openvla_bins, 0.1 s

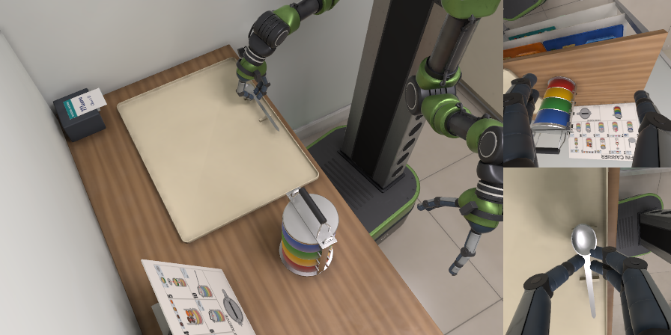R 7 -223 1425, 7 52 85, 88 -44 19, 4, tips 0 -12 144, 12 10 146, -12 10 147. L 402 146 994, -38 56 74, 19 83 -53, 126, tips 0 75 145, 12 -74 147, -12 -74 147. Base. Camera 1139, -4 -53 -85

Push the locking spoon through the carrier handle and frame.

129 134 118 128 128 128 0 128 128 128 128 128 128 128 128 128 128 128 128 128 128 128 255 128 128 128 128 128 128 128 128 128 128 128 128
